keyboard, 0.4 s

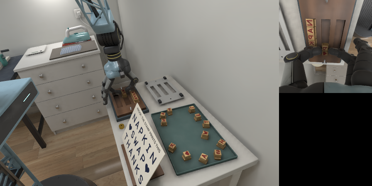R -133 457 684, 4 100 -1, -95 3 -30, 19, tips 0 -23 158, 30 96 175, 0 19 160, -30 96 175. Base. Camera 502, -7 57 82, 99 12 0

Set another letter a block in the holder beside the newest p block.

> d6 r30 s6 e2 x1 thumb 0 1 0 index 0 22 -13 ring 0 23 -13
